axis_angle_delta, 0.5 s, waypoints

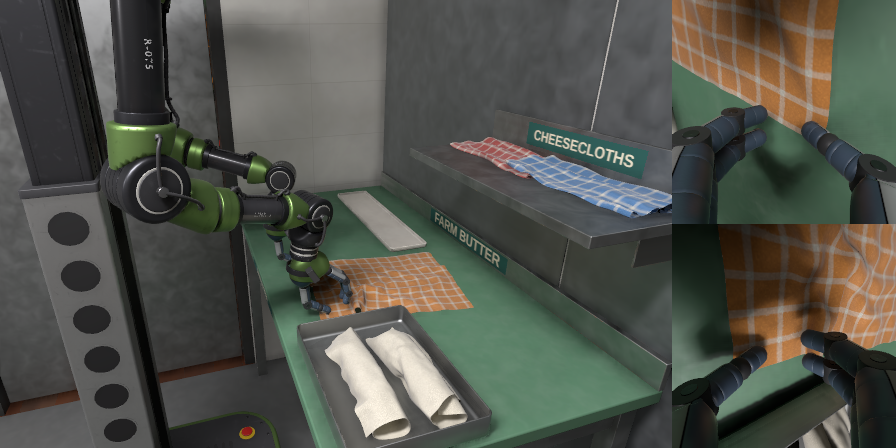R 363 -106 828, 50 0 -86, 86 0 50, 29, tips 0 -24 145, 12 23 146, -12 23 146. L 357 146 828, 50 0 -87, -87 0 -50, 30, tips 0 24 146, 12 -23 147, -12 -22 147. Base. Camera 95 -953 1393, 28 88 -39, 95 -31 -1

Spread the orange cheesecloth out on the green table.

right position: -9.8 -0.9 -0.2; rotation: 0.47 0.88 0.11 0.5; gripper: 3.5; thumb: 0.0 -0.6 0.2; index: 0.0 -0.1 0.0; middle: 0.0 0.0 0.0
left position: -9.4 -0.2 -0.2; rotation: 0.44 -0.58 0.68 0.1; gripper: 3.6; thumb: 0.0 0.7 0.1; index: 0.0 0.1 0.0; middle: 0.0 0.1 0.0
base: 0.0 0.0 0.0
